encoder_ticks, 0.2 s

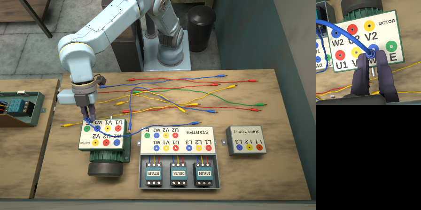R joints 111 22 -18 69 12 70 -63, -214 -548 231, -1 -62 -79, -100 1 1, 10. Torso joints 292. Base. Camera 13 -753 779, -3 40 -92, 100 -1 -4
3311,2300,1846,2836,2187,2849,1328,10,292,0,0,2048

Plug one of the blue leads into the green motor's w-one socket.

3287,2283,1837,2906,2229,2738,1381,0,292,0,0,2048
